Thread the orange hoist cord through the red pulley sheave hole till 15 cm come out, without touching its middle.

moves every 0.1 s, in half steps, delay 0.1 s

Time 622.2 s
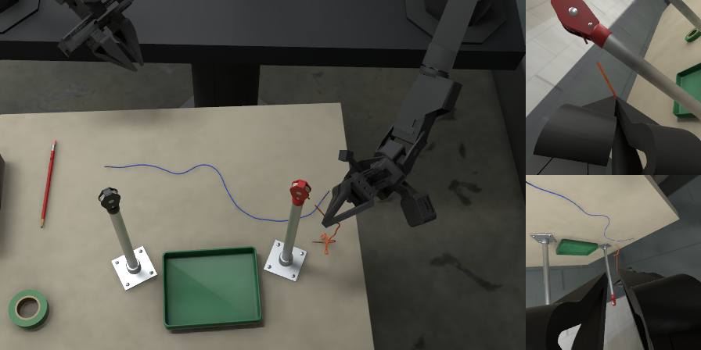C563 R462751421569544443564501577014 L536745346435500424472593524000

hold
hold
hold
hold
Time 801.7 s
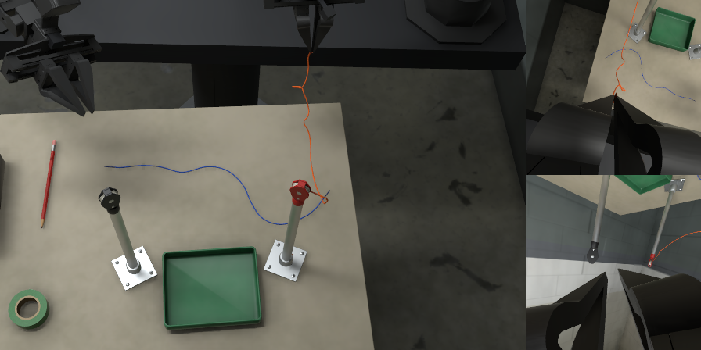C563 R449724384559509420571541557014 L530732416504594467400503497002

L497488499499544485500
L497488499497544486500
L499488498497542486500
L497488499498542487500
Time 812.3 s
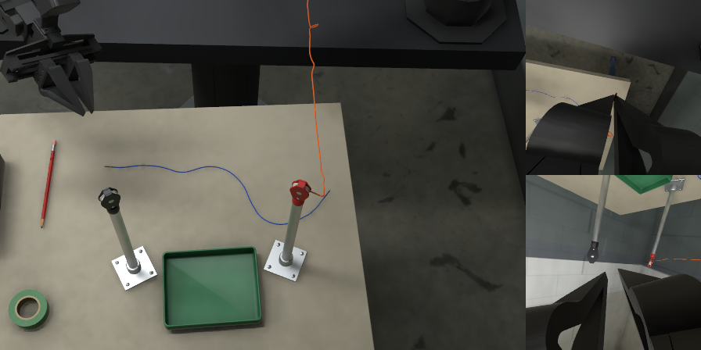C563 R449724384559509420571541557014 L530735454501599484600499502002

L502484526
L504484521498500505500
L505482515
L505482511
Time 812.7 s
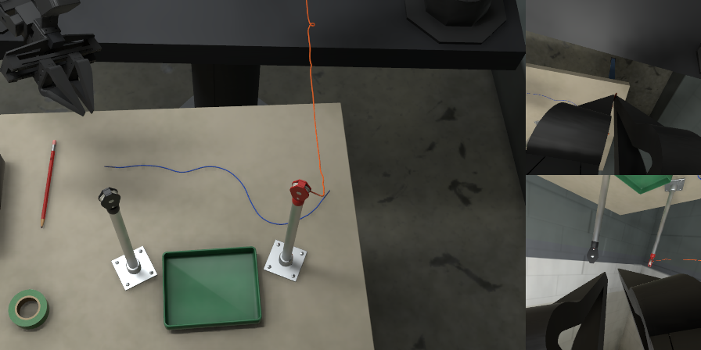C563 R449724384559509420571541557014 L530735457501599484600499502002

hold
hold
L504482503
hold
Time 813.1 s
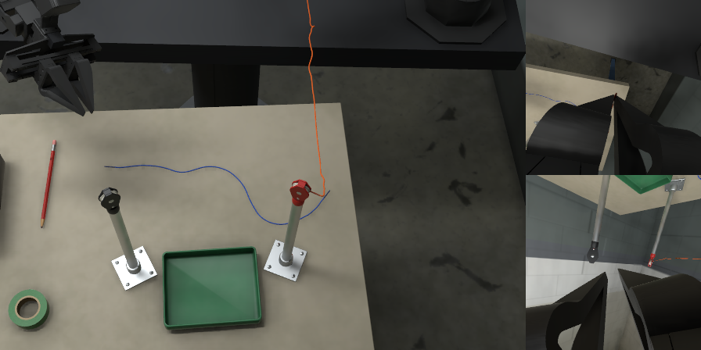C563 R449724384559509420571541557014 L530735458501599484600499502002

hold
hold
hold
hold
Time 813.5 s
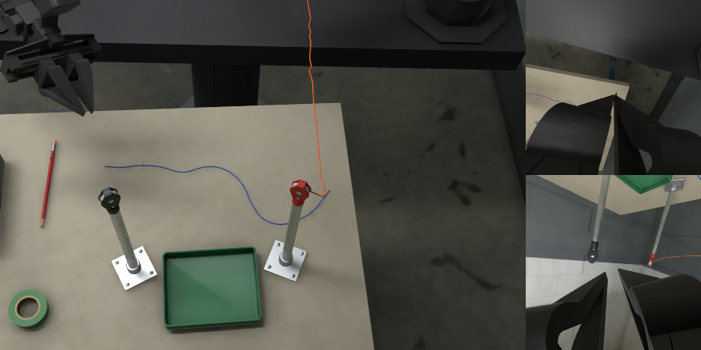C563 R449724384559509420571541557014 L530735458501599484600499502002

hold
hold
hold
hold
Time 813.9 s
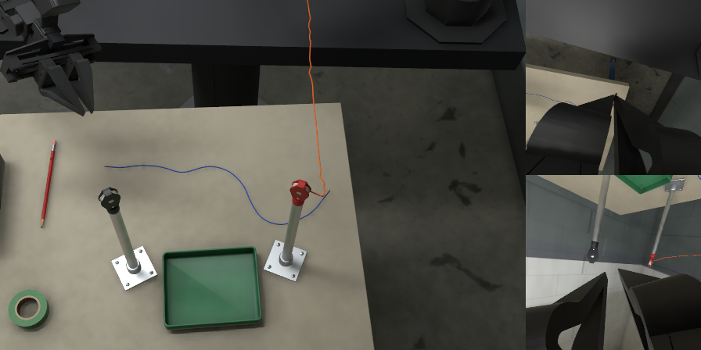C563 R449724384559509420571541557014 L530735458501599484600499502002

hold
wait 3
L504482507
L503482514501500506500
L503484523
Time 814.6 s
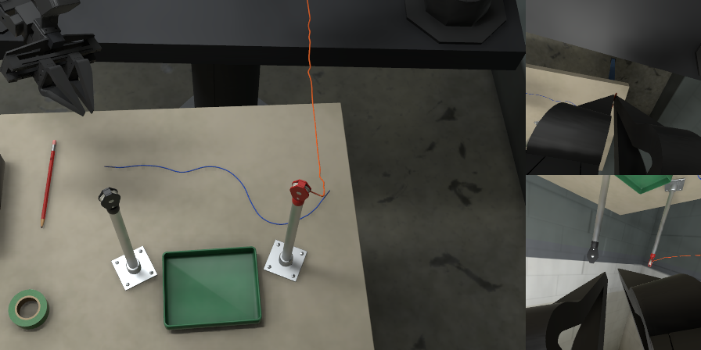C563 R449724384559509420571541557014 L530735458501599484600500502002

L501484529501502506500
L500486531501502506500
L500486531
L501486529501500506500
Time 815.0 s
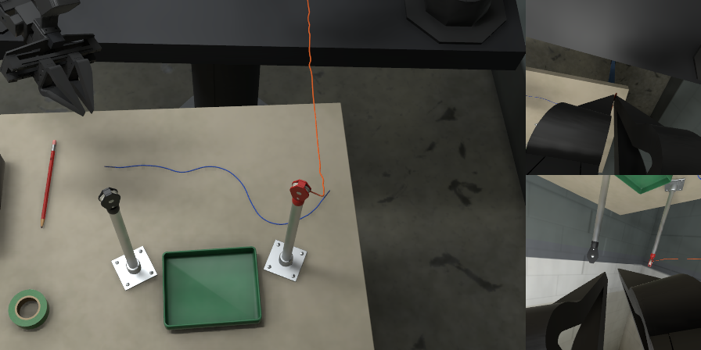C563 R449724384559509420571541557014 L530735462500599485600500502002

L501486524501500506500
L501484520
hold
L502482508
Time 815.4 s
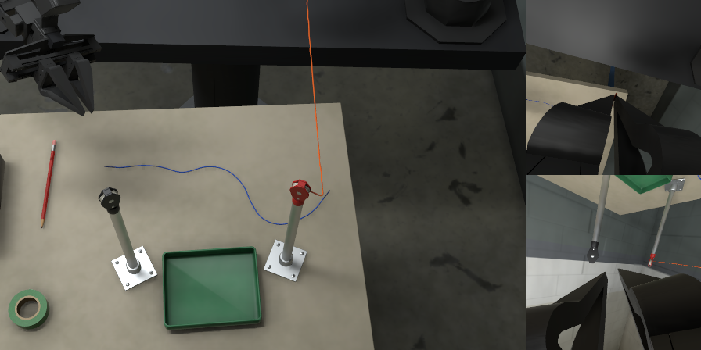C563 R449724384559509420571541557014 L529735465500599486600500502002

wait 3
L502486504
L499498498497500504500
L496514488496500502500
L494538476494500501500
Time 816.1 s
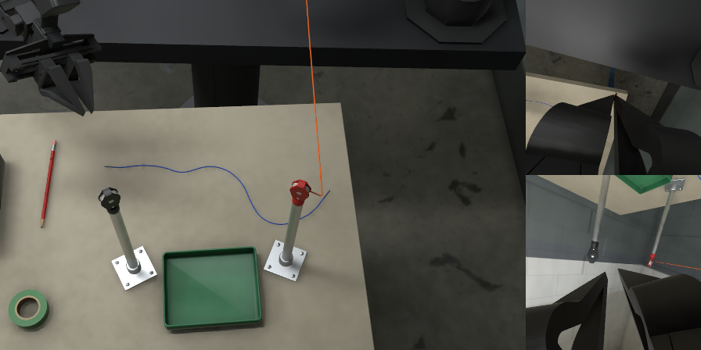C563 R449724384559509420571541557014 L529736466500599485600500502002

L493560463491498500500
L491576455488498499500
L491580451487496500500
L488580450485496501500
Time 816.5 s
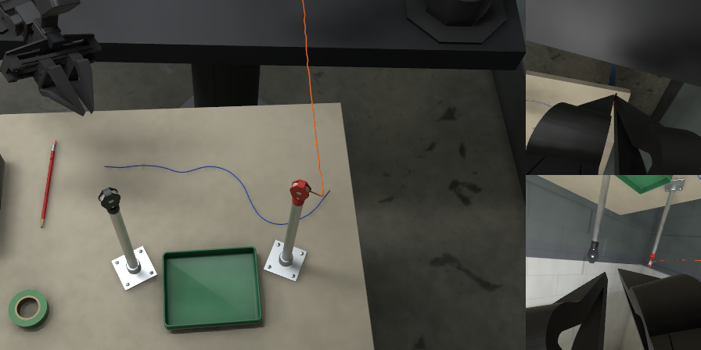C563 R449724384559509420571541557014 L528745461501598481600500502002

L486576446485498501500
L486574446485498501500
L489570443487498500500
L491568442487498502500
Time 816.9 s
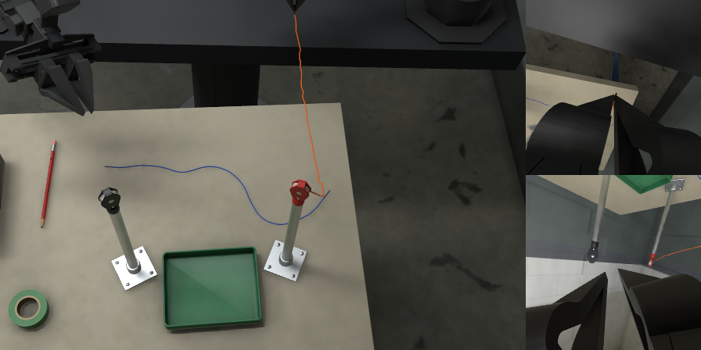C563 R448724384559509420571541557014 L526758453502596474600499504002

L491566437487498502500
L491564435487498502500
L491562430485498501500
L491558429485498501500
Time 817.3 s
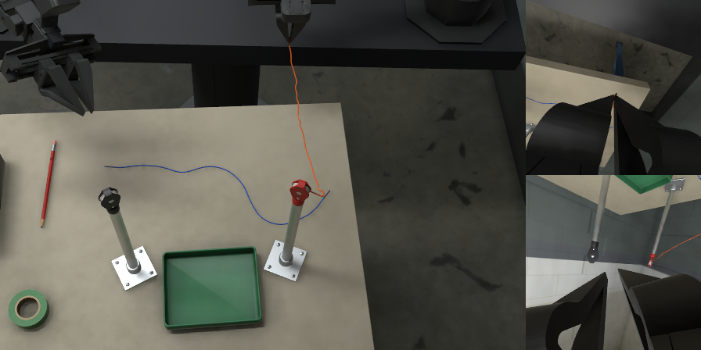C563 R448724384559509420571541557014 L525770444502595468600500505002

L488556428486498503500
L488554428486498503500
L488554428486498503500
L487556430486498503500
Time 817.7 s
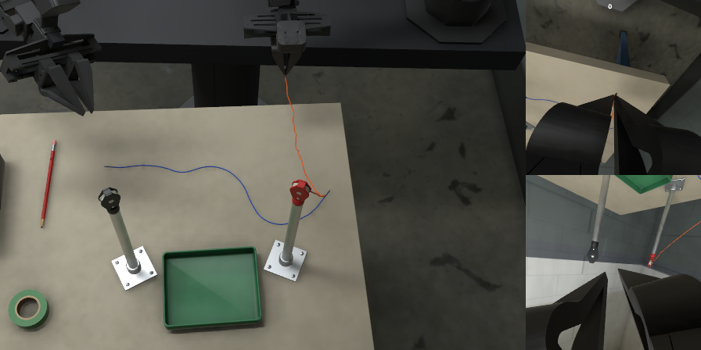C563 R448724384559509420571541557014 L524780433503592461600500507002

L484556434487498502500
L484550443488498504500
L484540455490500503500
L485526467
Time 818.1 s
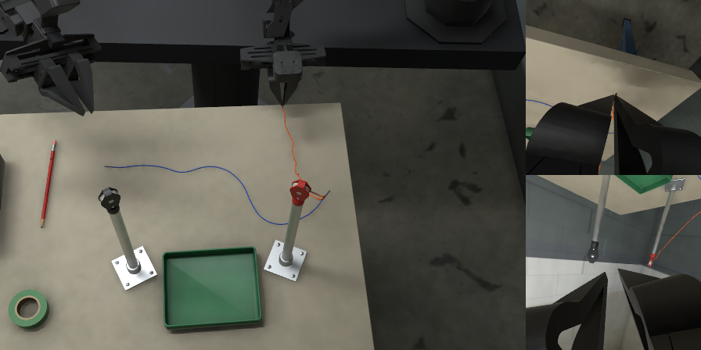C563 R449724384559509420571541557014 L523790424504590456600500509002

L484514477493502504500
hold
hold
hold
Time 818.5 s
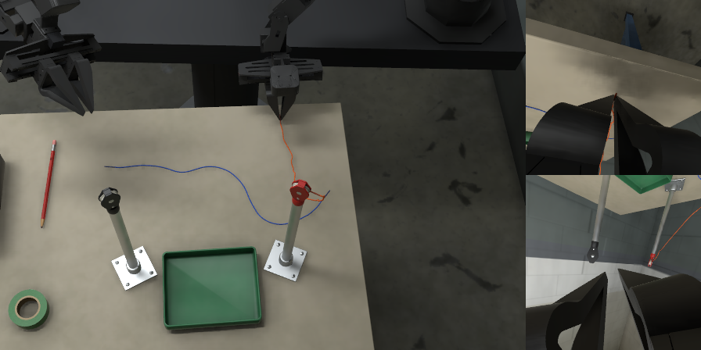C563 R448724384559509420571541557014 L522795421504589454600500508002

L489490492
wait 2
L490492489
hold
L491494487
L491496487
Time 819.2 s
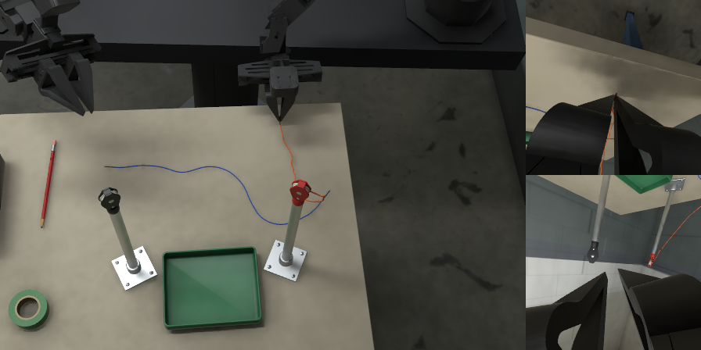C563 R448724384559509420571541557014 L522795421504589454600500508002

L491496487
L491494487
hold
hold
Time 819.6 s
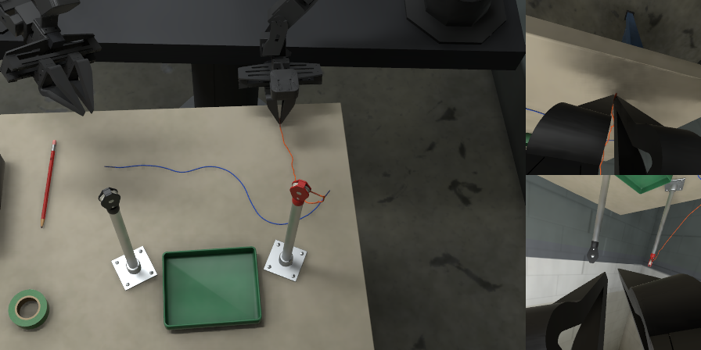C563 R448724384559509420571541557014 L522796420504589454600500508002

hold
hold
L489488492497500504511
hold
hold
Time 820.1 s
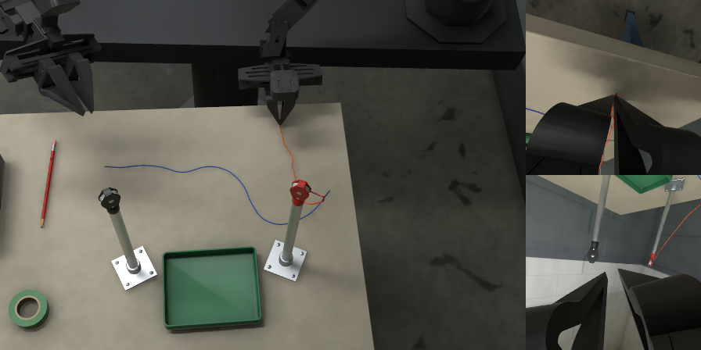C563 R448724384559509420571541557014 L522796420504589454600500508013

hold
L489480492498500505500
L487466493497498508500
L488452490502498508500
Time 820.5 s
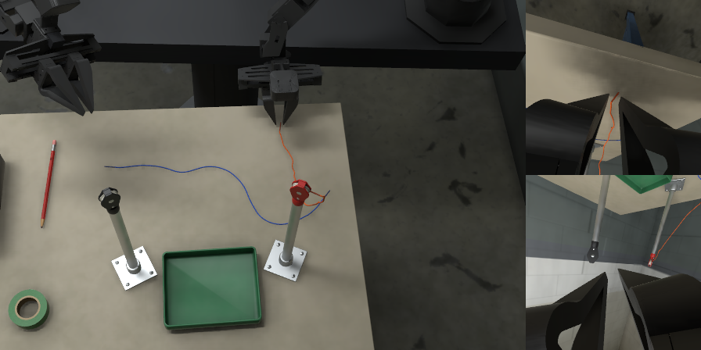C563 R448724384559509420571541557014 L522796420504589454600500508013

L489436483512496510500
L493432477521496510500
L500448473530492507500
L502464470537490506500
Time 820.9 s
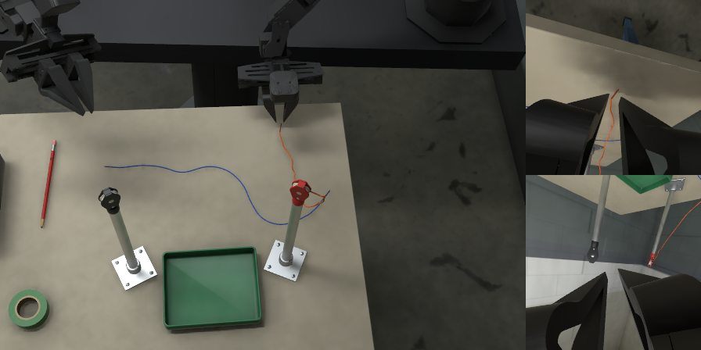C563 R448724384559509420571541557014 L522792419504592462600499508013

L501470466541490506500
L500478464541492506500
L501482466538492505500
L497482472530494505500
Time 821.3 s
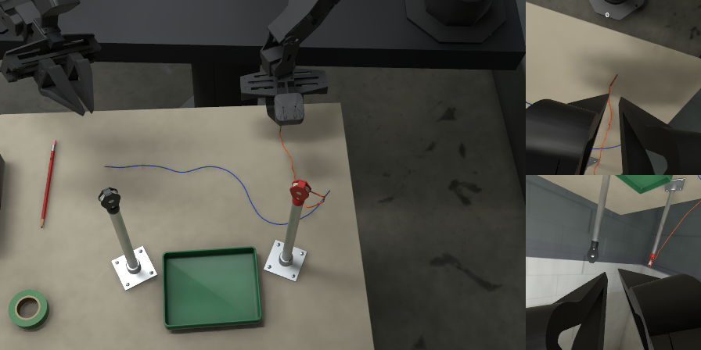C563 R448724384559509420571541557014 L524789415505599484599497510013

L494484480521494505500
L494486488511496504500
L494488492506498504500
hold
